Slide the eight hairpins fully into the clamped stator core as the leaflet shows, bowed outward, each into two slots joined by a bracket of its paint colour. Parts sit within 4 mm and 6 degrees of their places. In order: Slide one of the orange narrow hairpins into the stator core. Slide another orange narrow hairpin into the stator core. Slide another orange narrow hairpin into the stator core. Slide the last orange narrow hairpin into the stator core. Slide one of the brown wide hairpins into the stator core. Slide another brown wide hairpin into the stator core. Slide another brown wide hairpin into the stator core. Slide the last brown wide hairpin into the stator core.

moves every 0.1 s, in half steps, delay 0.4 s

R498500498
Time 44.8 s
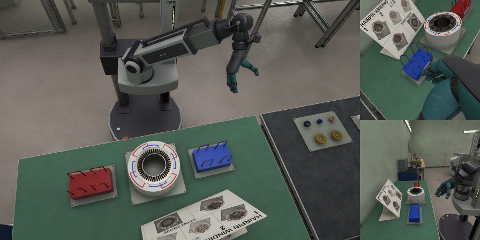C562 R583684395564567462426541447093t515490622i521603619m504605623r487605619l472601598e552658437

hold
Ri501500500r500493502l500498501
Ri502500500m501500500r500464501l501481507
Rm502500500r501442485l504457503
Rm502500500r503441464l509441481
Ri501500500r504464463l509454467
Rr502486474
Rl503494489
Rr501499495l501499498
R498496496l501499498
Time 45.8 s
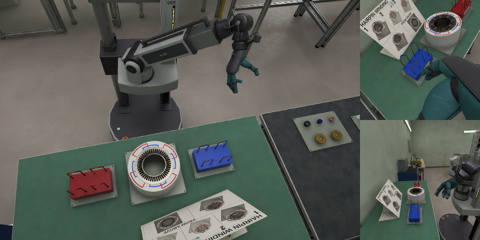C562 R583684395564567462426541447093t515490622i523603619m506605623r490539597l478545594e552658437

R498488496e500488500
R498476498r500499498l501500498e502476502
R498466498e500466502
R498458498l501500499e502460500
R496450498r500500499e502450500
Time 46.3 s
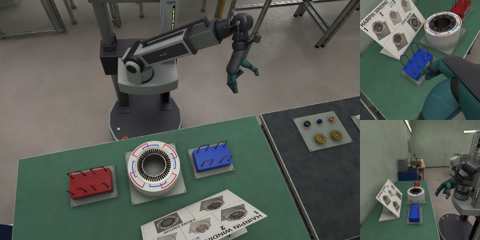C562 R583684395564567462426541447093t515490622i524603619m506605623r492532580l481533573e552657437

R496450498e500452500
R498456496e502456500
R498456496e502456500
R498456498e502456500
R498452498e502454502
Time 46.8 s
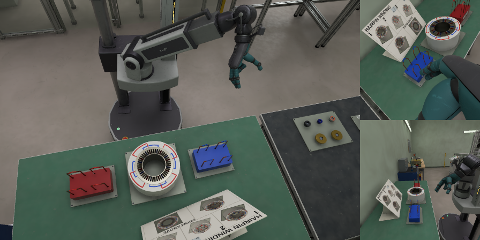C562 R583673395564567462426541447093t515490622i524603619m506605623r492531578l482532571e552645437

R498456498e502458500
R498464496e502464502
R498464496e500464500
R496466498e500466500
R496460498e500460502
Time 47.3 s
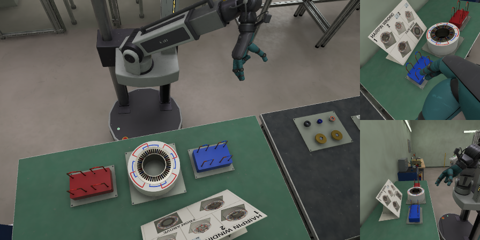C562 R583660395564567462426541447093t515490622i524603619m506605623r492531578l482532571e553633437

R498456498e502456502
R498454496e502454500
R498454496e502454502
R498454498e502454500
R498454498e500454500
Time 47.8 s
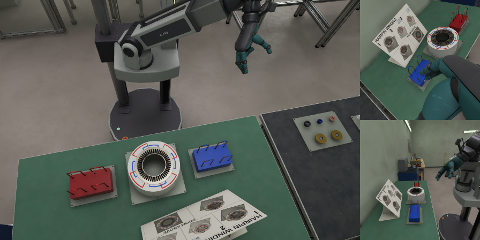C562 R583650395564567462426541447093t515490622i524603619m506605623r492531578l482532571e552623437

R498458498e500458500
R496468496e500468500
R496480496e500480500
R498490496
hold
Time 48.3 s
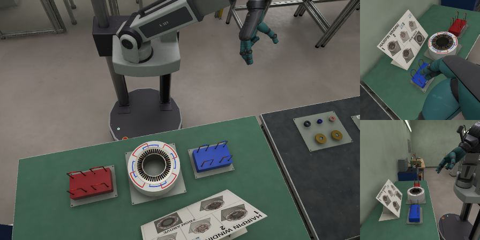C562 R583638395564567462426541447093t515490622i524603619m506605623r492531578l482532571e553611437

R498498498
hold
hold
hold
B498493500
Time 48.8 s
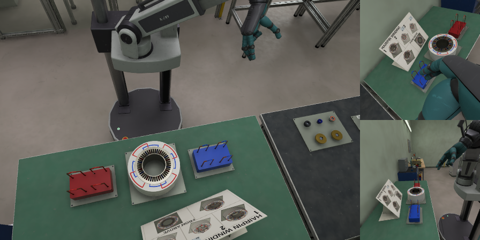C562 R583635395564567462426541447093t515490622i524603619m506605623r492531578l482532571e552608437

B494481500
B490468500
B488459500
B486453500
B485451500
B486455500
